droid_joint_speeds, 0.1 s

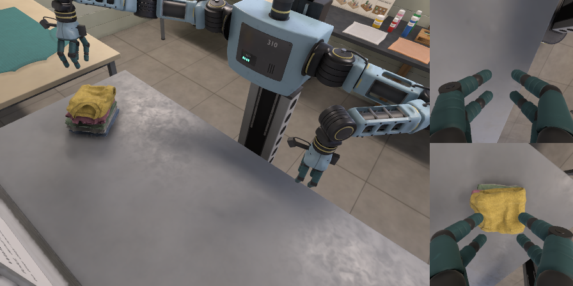R joints 83 66 -59 67 -97 103 -34, 518 -496 250, 13 9 -99, -82 -55 -15, 49, tips 18 -33 131, 19 32 131, -19 32 131, -19 -31 131. L joints 91 97 -90 137 -90 90 -125, 319 339 150, 0 0 -100, -97 -26 0, 27, tips 19 22 131, 19 -21 131, -19 -21 131, -19 21 131. Torso joints 680. Base. Camera 886 377 787, -56 -38 -74, -63 77 9

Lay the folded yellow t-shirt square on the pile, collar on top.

[-0.36, 0.51, 0.11, 0.42, 0.45, -0.47, -0.03, 0.80, 0.000, 0.000, 0.000, 0.000, 0.000, 0.000, 0.000, 0.000, 0.000, 0.000, 0.000, 0.000, 0.00, 0.00, 0.00, 0.00, 0.00, 0.00, 0.00, 0.76, 0.000, 0.000, 0.000, 0.000, 0.000, 0.000, 0.000, 0.000, 0.000, 0.000, 0.000, 0.000, 0.000, 0.000, 0.000, 0.00]
